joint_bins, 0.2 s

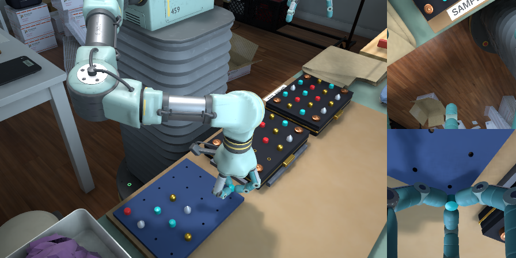R joints 72 44 -83 90 -135 102 104, 527 -267 63, 0 0 -100, -1 100 0, 12, tips 0 -14 131, 12 6 132, -13 7 132. L joints 105 65 -80 131 -116 130 -68, 343 295 304, 0 0 -100, 0 -100 0, 142, tips 0 82 147, 71 -41 147, -71 -41 147. Torso joints 333. Base. Camera 796 -679 661, -53 55 -64, 72 70 1

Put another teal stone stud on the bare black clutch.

133 122 128 147 124 140 147 0 128 128 128 128 128 128 128 128 128 128 128 128 128 128 128 128 255 128 128 128 128 128 128 128 128 128 128 128 128 128
